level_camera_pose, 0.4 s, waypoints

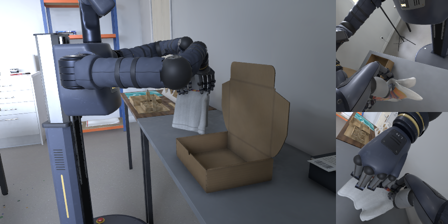R 146 211 1142, 8 99 9, 30 -11 95, 0, tips 18 49 120, 19 62 126, 5 59 126, -13 52 122, -27 54 109. L 53 210 1180, 8 99 9, 30 -11 95, 1, tips 10 -43 122, 20 -58 125, 3 -60 126, -13 -56 123, -28 -54 109. Base. Camera 433, -1 25 97, 100 4 0
R536553536508599509530489595000t500500500i500500500m500500500r500500500l500500500 L513553545508599509530489595001t500500500i500500500m500500500r500500500l500500500 B500500500

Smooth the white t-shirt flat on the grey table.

R537553532507599512515487598001t503529480i501471487m500487494 L512553538508599512515487598000t511463477i500524489m502514493r501503499l500499500
